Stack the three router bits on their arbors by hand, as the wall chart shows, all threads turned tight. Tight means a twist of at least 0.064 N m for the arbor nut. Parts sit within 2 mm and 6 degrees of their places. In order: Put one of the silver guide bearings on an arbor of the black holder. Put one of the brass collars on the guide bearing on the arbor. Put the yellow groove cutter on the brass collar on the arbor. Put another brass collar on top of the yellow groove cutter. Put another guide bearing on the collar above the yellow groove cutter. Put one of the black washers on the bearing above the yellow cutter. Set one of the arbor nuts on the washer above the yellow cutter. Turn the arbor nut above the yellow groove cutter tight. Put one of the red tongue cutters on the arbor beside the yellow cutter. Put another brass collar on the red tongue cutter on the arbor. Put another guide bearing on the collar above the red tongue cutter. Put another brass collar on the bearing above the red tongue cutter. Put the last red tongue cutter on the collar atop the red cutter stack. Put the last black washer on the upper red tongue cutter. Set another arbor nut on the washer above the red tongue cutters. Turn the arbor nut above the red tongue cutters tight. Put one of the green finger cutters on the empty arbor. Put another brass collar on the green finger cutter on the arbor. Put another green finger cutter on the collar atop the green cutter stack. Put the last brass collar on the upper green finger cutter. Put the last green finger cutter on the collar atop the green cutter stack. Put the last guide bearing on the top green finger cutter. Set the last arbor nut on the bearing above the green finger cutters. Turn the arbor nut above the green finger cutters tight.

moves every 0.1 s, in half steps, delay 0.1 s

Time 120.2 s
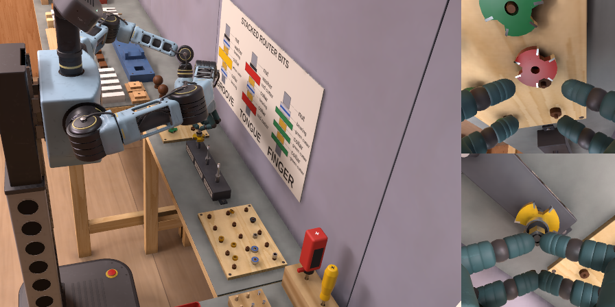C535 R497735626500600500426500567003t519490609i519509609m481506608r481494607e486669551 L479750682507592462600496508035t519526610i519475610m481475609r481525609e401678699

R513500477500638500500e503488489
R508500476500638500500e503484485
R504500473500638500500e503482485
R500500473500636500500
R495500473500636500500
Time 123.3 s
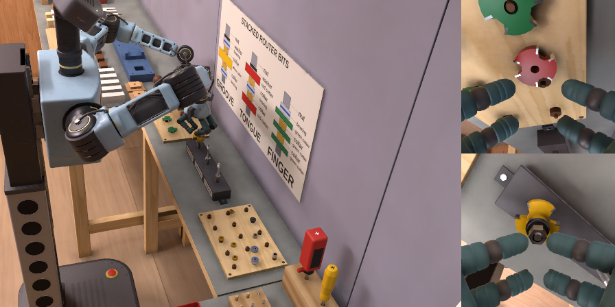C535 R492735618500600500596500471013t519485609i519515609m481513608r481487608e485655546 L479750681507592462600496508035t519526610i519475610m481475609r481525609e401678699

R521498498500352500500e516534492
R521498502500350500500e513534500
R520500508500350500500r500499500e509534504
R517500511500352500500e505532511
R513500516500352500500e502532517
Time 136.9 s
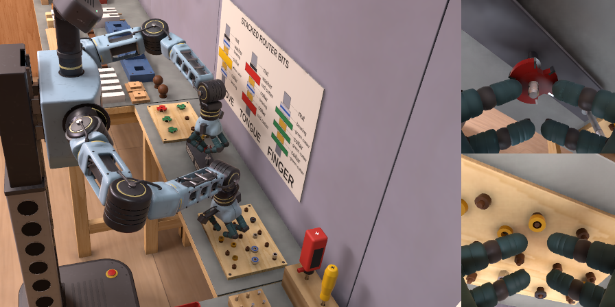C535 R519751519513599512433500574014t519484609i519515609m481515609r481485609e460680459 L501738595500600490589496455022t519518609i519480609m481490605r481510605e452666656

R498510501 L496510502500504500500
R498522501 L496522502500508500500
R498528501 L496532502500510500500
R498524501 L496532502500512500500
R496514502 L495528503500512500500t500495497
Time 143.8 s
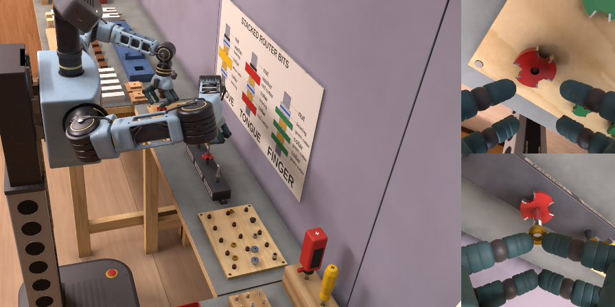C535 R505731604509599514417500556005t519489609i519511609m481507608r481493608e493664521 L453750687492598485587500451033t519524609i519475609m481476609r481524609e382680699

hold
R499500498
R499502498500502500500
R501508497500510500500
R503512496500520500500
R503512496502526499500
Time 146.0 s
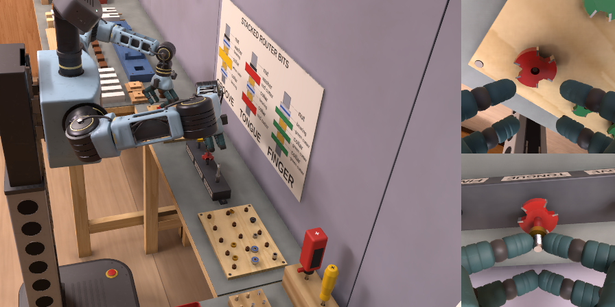C535 R507737601516599505475500597005t519489609i519510609m481506608r481494608e493662525 L453750687492598485587500451033t519524609i519475609m481476609r481524609e382680699

Rt500503498i500495497m500498499r500502499
Rt500502499i500496498m500499500r500501500
hold
R499506498500502500500
R500520496500508500500m500499499r500501499
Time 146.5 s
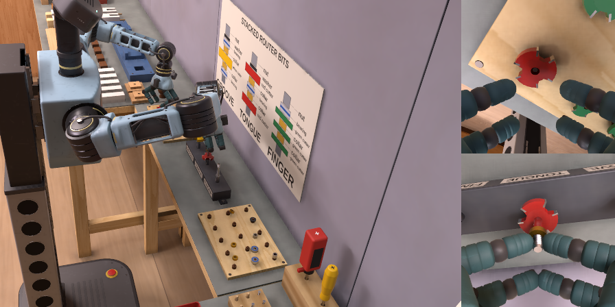C535 R507737601516599504476500597005t519489609i519511609m481507608r481493608e493662525 L453750687492598485587500451033t519524609i519475609m481476609r481524609e382680699

R500530496502514499500
R500532496501516497500
R500524496502514499500t500503498i500496497
R498512496500508500500t500502498
R498504496500504500500
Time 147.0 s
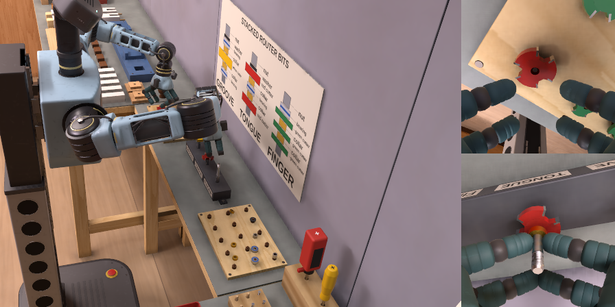C535 R508743600517599503485500599005t519489609i519511609m481507608r481493608e493665526 L453750687492598485587500451033t519524609i519475609m481476609r481524609e382680699

Ri500496498
hold
hold
Rt500501500i500498499
R499498498t500500501i500500499m500500501r500500501
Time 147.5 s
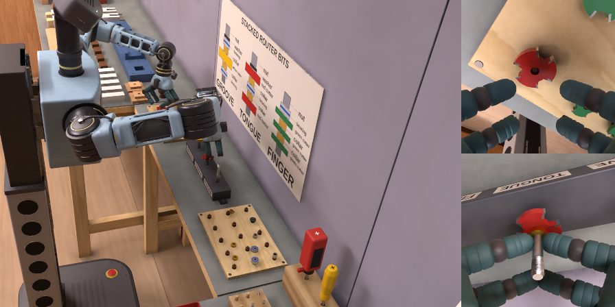C535 R508743600517599502486500599005t519489609i519511609m481507608r481493608e493665526 L453750687492598485587500451033t519524609i519475609m481476609r481524609e382680699

R499496498t500498500i500502500m500502500r500498500
R499492498t500495500i500505500m500505500r500495500
R498482496t500492500i500508500m500510500r500490500
R498468496t500495500i500505500
R498448496
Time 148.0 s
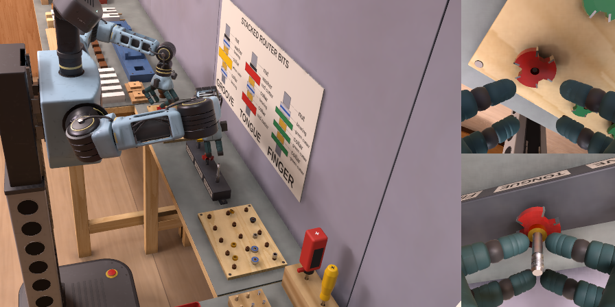C535 R508741600517599502486500599017t519483609i519516609m481513609r481487609e493664525 L453750687492598485587500451033t519524609i519475609m481476609r481524609e382680699

R500434496
R503436485500502500500e494472483
R511450469500504500500e494474471
R519472445500508500500e496484453
R530492422500510500500e497494434
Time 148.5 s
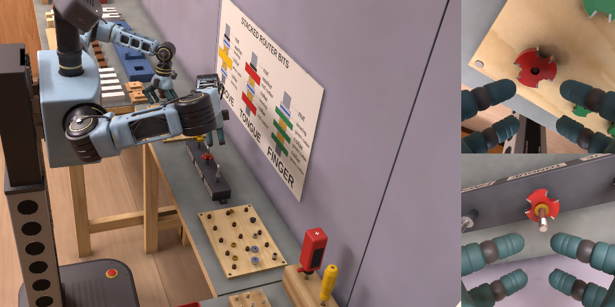C535 R509730597517599502488500599019t519482609i519517609m481517609r481483609e492658520 L453750687492598485587500451033t519524609i519475609m481476609r481524609e382679699

R540504394500514500500e495504412
R549508376500516500500e489508400
R552514361500518500500e482514390
R554518355498520501500e475520391
R555528353497520499500e470528394
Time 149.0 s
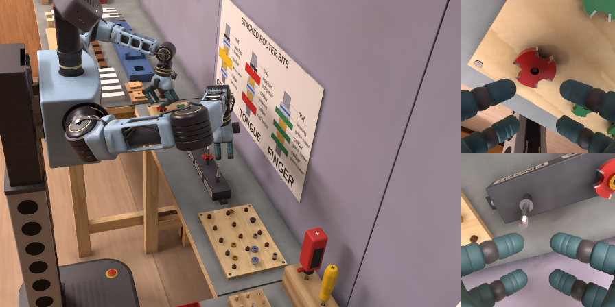C535 R518731574517599501498499600019t519482609i519517609m481517609r481483609e489660498 L453750687492598485587500451033t519524609i519475609m481476609r481524609e382679699

R555536353497520499500e467532405
R556542354497520499500e464536413
R556542354497520499500e462536423
R556544354497520499500e459532429
R554544355499520498500e462540439
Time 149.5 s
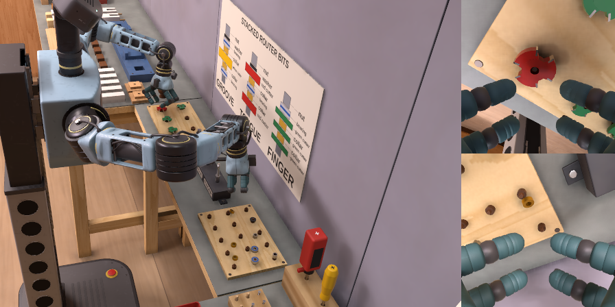C535 R530739543517599498513499599019t519482609i519517609m481517609r481483609e481667479 L453750687492598485587500451033t519524609i519475609m481476609r481524609e382679699

R553544358499520498500e464542447
R549542364497518499500
R543538379497516499500
R538532399497514499500
R528530427499510498500
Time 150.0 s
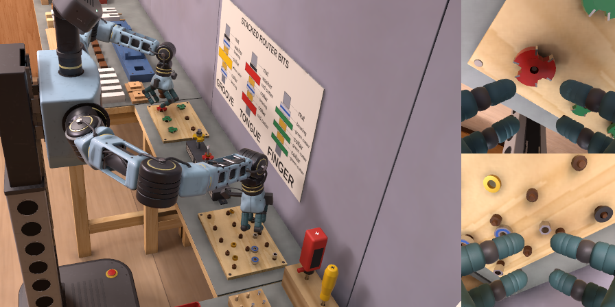C535 R541748515516599496526500597019t519482609i519517609m481517609r481483609e474675470 L453750687492598485587500451033t519524609i519475609m481476609r481524609e382679699

R518530452499508498500
R508522476
hold
hold
hold
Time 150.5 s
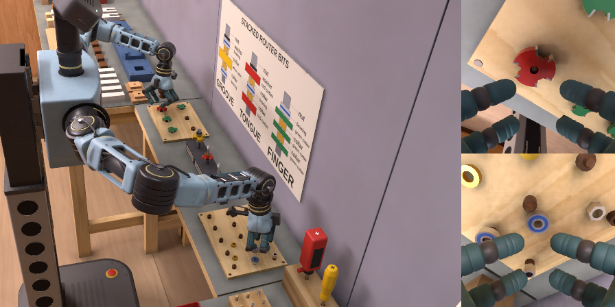C535 R544753506517598495530500595019t519482609i519517609m481517609r481483609e474676469 L453750687492598485587500451033t519524609i519475609m481476609r481524609e383679699

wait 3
R498498501
hold
R498498501
hold
hold
R500510500
R500522500
R500528500
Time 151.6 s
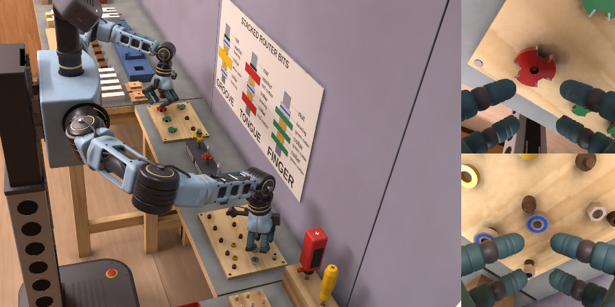C535 R545754507517598495530500595019t519482609i519517609m481517609r481483609e474677469 L453750687492599485587500451033t519524609i519475609m481476609r481524609e383679699

R497526499
hold
R497506499
hold
hold
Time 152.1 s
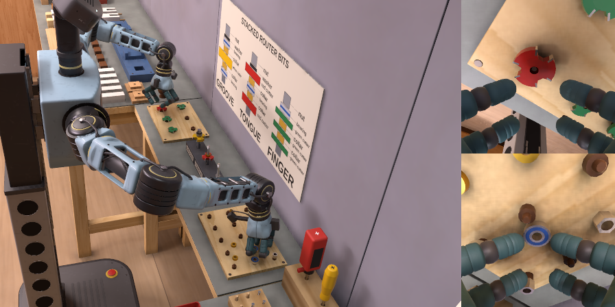C535 R545757507517598495530500595019t519482609i519517609m481517609r481483609e475677470 L453750687492599485587500451033t519524609i519475609m481476609r481524609e382679699

Rt500505500i500495500m500495500r500505500
hold
Rt500505500i500495500m500495500r500505500
Rt500500499i500501500m500495500r500505500
Rt500499500i500501500m500495500r500505500
Rm500495500r500505500
